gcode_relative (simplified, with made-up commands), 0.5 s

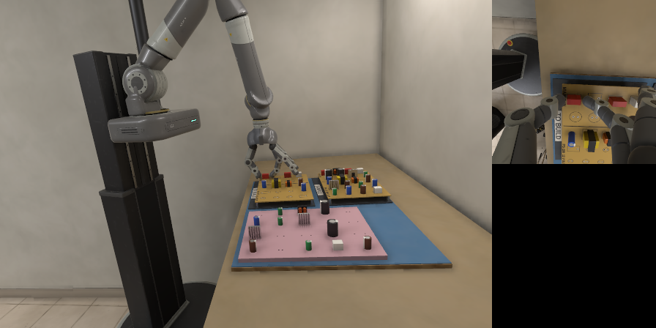R 396 183 60, 0 0 -100, 96 30 0, 31, tips 0 -28 176, 30 116 165, 0 26 178, -30 113 166. Base. Camera 780 -785 381, -42 87 -26, 91 40 -10

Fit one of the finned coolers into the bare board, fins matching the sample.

G91 G1 X1.4 Y-1.8 Z17.2 A0.0 B0.0 C0.0 S31.4
M100 (index) 0.0 5.0 -4.4
M100 (ring) 0.0 5.1 -4.0
